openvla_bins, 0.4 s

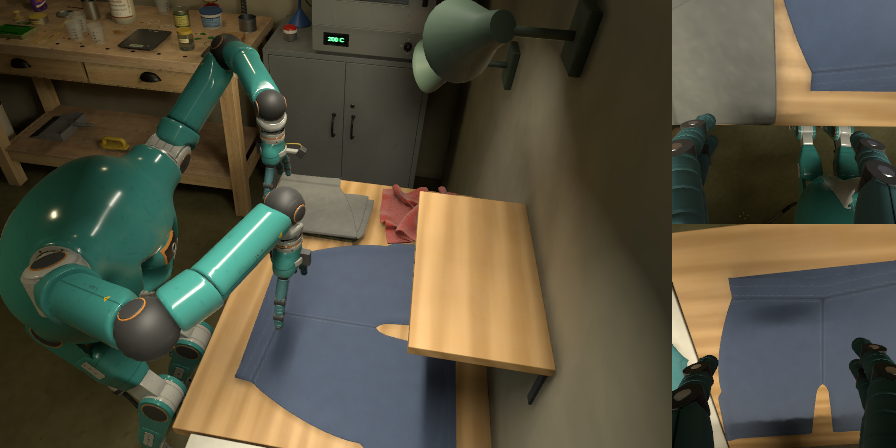R -96 145 1028, -3 75 66, 21 -64 74, 126, tips 0 -75 146, 12 74 147, -12 74 147. L -157 -98 1300, -3 75 66, -21 64 -74, 126, tips 0 75 145, 12 -74 147, -12 -74 147. Base. Camera 1783, 3 -75 -66

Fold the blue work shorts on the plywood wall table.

128 128 128 128 128 128 255 128 128 128 128 128 128 128 128 128 128 128 128 128 128 128 255 128 128 128 128 128 128 128 128 128 155 82 152
